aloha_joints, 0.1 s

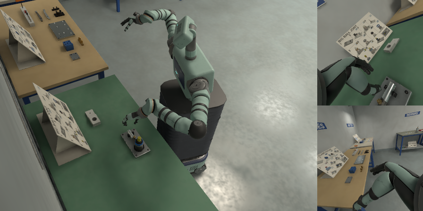R joints -38 84 80 141 -155 117 -79, 358 -459 1148, 78 9 -62, 1 -99 -13, 81, tips 13 -10 103, 18 89 104, 3 90 105. L joints 76 87 -68 133 71 -67 95, 476 222 956, 8 -12 -99, -99 8 -9, 40, tips 13 -13 104, 20 -65 106, 6 -66 105. Torso joints 209. Base. Camera 717 1206 2235, -25 -62 -74, -95 30 8
[1.325, 1.525, -1.191, 2.326, 1.238, -1.167, 1.656, 0.49, 0.013, -0.013, 0.104, 0.020, -0.065, 0.106, 0.006, -0.066, 0.105, -0.666, 1.469, 1.398, 2.460, -2.714, 2.046, -1.386, 1.00, 0.013, -0.010, 0.103, 0.018, 0.089, 0.104, 0.003, 0.090, 0.105, 0.209, 0.000, 0.000, 0.000]

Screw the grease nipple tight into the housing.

[1.353, 1.456, -1.141, 2.349, 1.196, -1.213, 1.856, 0.49, 0.013, -0.013, 0.105, 0.020, -0.066, 0.106, 0.006, -0.066, 0.105, -0.666, 1.469, 1.399, 2.460, -2.713, 2.046, -1.386, 1.00, 0.013, -0.010, 0.103, 0.018, 0.089, 0.104, 0.003, 0.090, 0.105, 0.209, 0.000, 0.000, 0.000]
